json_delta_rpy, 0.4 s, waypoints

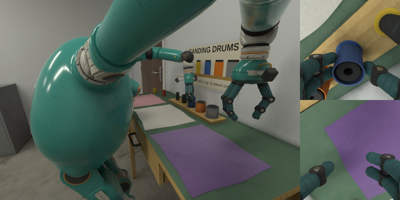R 394 -379 1000, -1 0 -100, -91 42 1, 44, tips 0 -31 145, 12 30 147, -12 30 147. L 511 31 926, 9 -10 -99, 70 71 -1, 35, tips 0 26 145, 12 -25 146, -12 -26 146. Base. Camera 28 -640 1160, 31 91 -28, 94 -33 -5

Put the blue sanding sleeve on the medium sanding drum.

{"right": {"thumb": {"thumb_x": 0.0, "thumb_y": 0.4, "thumb_z": -0.1}, "index": {"index_x": 0.0, "index_y": -0.2, "index_z": -0.1}, "middle": {"middle_x": 0.0, "middle_y": 0.1, "middle_z": -0.1}}, "left": {"position": {"x": 0.0, "y": -0.2, "z": -6.7}, "grip": 0.16, "thumb": {"thumb_x": 0.0, "thumb_y": -10.5, "thumb_z": -2.9}, "index": {"index_x": 0.0, "index_y": 7.6, "index_z": -1.9}, "middle": {"middle_x": 0.0, "middle_y": 8.9, "middle_z": -2.0}}}
